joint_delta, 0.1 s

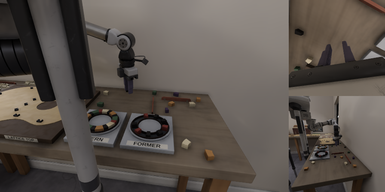R joints -16 106 98 129 88 75 -46, 513 -280 931, 9 -3 -100, -91 -40 -7, 30. Torso joints 673. Base. Camera -157 -253 1220, 89 -14 -44, -14 -99 2

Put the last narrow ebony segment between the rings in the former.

R474492510426513494782500 B500500500
